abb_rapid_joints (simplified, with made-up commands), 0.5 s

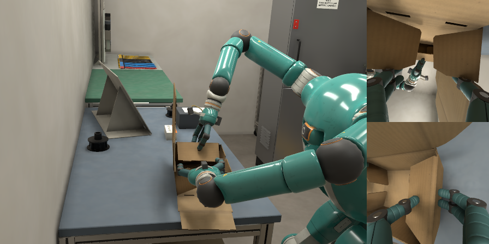R joints 143 67 -120 119 -92 34 -10, 523 -83 71, 32 35 -88, 10 -94 -34, 34, tips 0 -24 138, 12 26 141, -12 26 141. L joints 100 74 -96 88 14 55 -24, 542 112 93, -1 -99 -16, 100 1 -8, 98, tips 0 58 146, 12 -58 147, -12 -57 147. Torso joints 371. Base. Camera 696 1137 566, -9 -95 -31, -100 8 5
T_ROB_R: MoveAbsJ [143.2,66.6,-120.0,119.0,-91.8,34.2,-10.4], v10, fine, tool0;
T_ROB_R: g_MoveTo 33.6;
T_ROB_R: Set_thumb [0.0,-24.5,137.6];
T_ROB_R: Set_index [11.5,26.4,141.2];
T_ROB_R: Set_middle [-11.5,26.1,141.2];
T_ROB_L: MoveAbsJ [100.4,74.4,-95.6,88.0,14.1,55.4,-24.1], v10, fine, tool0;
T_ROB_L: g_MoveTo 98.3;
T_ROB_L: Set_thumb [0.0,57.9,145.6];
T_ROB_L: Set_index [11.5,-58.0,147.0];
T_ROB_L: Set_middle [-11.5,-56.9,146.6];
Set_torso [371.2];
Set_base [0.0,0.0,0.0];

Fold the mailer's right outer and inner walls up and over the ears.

T_ROB_R: MoveAbsJ [146.9,54.9,-123.1,116.1,-96.1,45.6,1.7], v100, fine, tool0;
T_ROB_R: g_MoveTo 45.8;
T_ROB_R: Set_thumb [0.0,-32.3,138.7];
T_ROB_R: Set_index [11.5,34.0,142.3];
T_ROB_R: Set_middle [-11.5,33.6,142.3];
T_ROB_L: MoveAbsJ [100.2,74.1,-95.8,87.6,14.1,55.6,-24.0], v20, fine, tool0;
T_ROB_L: g_MoveTo 98.0;
T_ROB_L: Set_thumb [0.0,57.5,145.7];
T_ROB_L: Set_index [11.5,-57.7,147.1];
T_ROB_L: Set_middle [-11.5,-57.2,146.5];
Set_torso [369.6];
Set_base [0.0,-0.1,0.0];
